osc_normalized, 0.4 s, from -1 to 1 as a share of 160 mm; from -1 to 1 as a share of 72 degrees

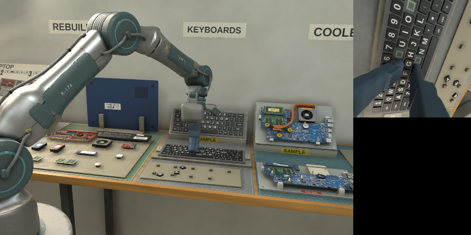R 628 -97 29, -27 -14 -95, -86 -41 31, 18. Base. Camera -217 -658 427, 77 58 -27, 60 -80 2

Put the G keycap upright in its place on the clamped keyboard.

[0.013, 0.007, 0.028, 0.028, -0.017, -0.004, 0.60, 0.000, 0.000, 0.000]
